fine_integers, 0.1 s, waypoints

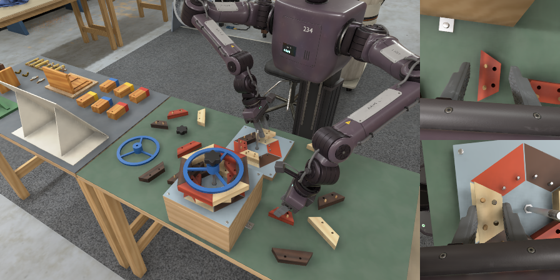R 356 39 62, -11 39 -91, 97 26 0, 32. L 587 299 56, 12 -39 -91, -95 -30 0, 52. Base. Camera 1103 593 822, -49 -58 -65, -73 68 -5
35631,3909,6200,-16950,-22118,-3573,3155,58686,29878,5611,23065,-16853,4889,5154,0,0,0

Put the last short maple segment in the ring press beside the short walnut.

35762,3801,5771,-16959,-22111,-3572,0,58415,30406,4628,23063,-16848,4888,5154,8,14,1
